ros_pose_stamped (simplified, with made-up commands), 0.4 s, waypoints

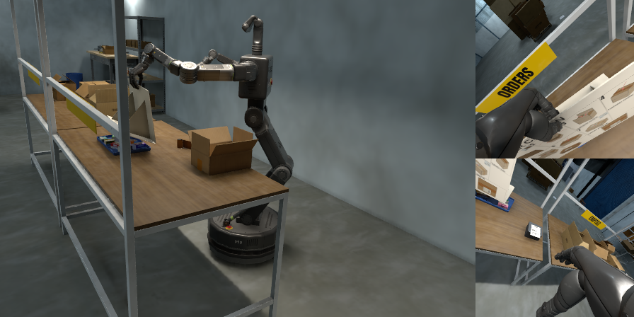R 500 -431 1113, 8 3 -100, 94 34 8, 96, tips 15 -12 123, 22 104 125, 4 106 125, -13 107 122, -28 103 103. L 639 295 1142, -6 -5 -100, -76 -65 7, 0, tips 14 -36 124, 21 -48 125, 4 -49 124, -13 -49 122, -27 -50 109. Base. Camera -338 2358 1491, 16 -93 -32, -98 -19 5
right_pose: {position: {x: 0.5004, y: -0.4312, z: 1.1129}, orientation: {x: 0.572, y: 0.819, z: 0.034, w: 0.025}}
right_gripper: {position: 0.0960}
right_thumb: {thumb_x: 0.0154, thumb_y: -0.0117, thumb_z: 0.1229}
right_index: {index_x: 0.0216, index_y: 0.1041, index_z: 0.1248}
right_middle: {middle_x: 0.0038, middle_y: 0.1059, middle_z: 0.1252}
right_ring: {ring_x: -0.0125, ring_y: 0.1071, ring_z: 0.1217}
right_little: {little_x: -0.0280, little_y: 0.1031, little_z: 0.1030}
left_pose: {position: {x: 0.6389, y: 0.2950, z: 1.1419}, orientation: {x: 0.907, y: -0.419, z: -0.015, w: 0.034}}
left_gripper: {position: 0.0000}
left_thumb: {thumb_x: 0.0141, thumb_y: -0.0362, thumb_z: 0.1243}
left_index: {index_x: 0.0213, index_y: -0.0482, index_z: 0.1250}
left_middle: {middle_x: 0.0039, middle_y: -0.0492, middle_z: 0.1236}
left_ring: {ring_x: -0.0126, ring_y: -0.0494, ring_z: 0.1219}
left_little: {little_x: -0.0270, little_y: -0.0502, little_z: 0.1086}
base: {forward: 0.0000, left: 0.0000, turn_left: 0.000}

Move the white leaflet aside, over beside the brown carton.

right_pose: {position: {x: 0.4998, y: -0.4306, z: 1.1132}, orientation: {x: 0.572, y: 0.819, z: 0.034, w: 0.025}}
right_gripper: {position: 0.0958}
right_thumb: {thumb_x: 0.0154, thumb_y: -0.0125, thumb_z: 0.1229}
right_index: {index_x: 0.0216, index_y: 0.1057, index_z: 0.1242}
right_middle: {middle_x: 0.0038, middle_y: 0.1060, middle_z: 0.1252}
right_ring: {ring_x: -0.0127, ring_y: 0.1072, ring_z: 0.1212}
right_little: {little_x: -0.0278, little_y: 0.1038, little_z: 0.1024}
left_pose: {position: {x: 0.6033, y: 0.3719, z: 1.1422}, orientation: {x: 0.907, y: -0.420, z: -0.016, w: 0.034}}
left_thumb: {thumb_x: 0.0169, thumb_y: -0.0631, thumb_z: 0.1129}
left_index: {index_x: 0.0191, index_y: -0.0315, index_z: 0.1175}
left_middle: {middle_x: 0.0048, middle_y: -0.0436, middle_z: 0.1208}
left_ring: {ring_x: -0.0119, ring_y: -0.0462, ring_z: 0.1202}
left_little: {little_x: -0.0268, little_y: -0.0497, little_z: 0.1084}
base: {forward: -0.0001, left: 0.0002, turn_left: 0.000}
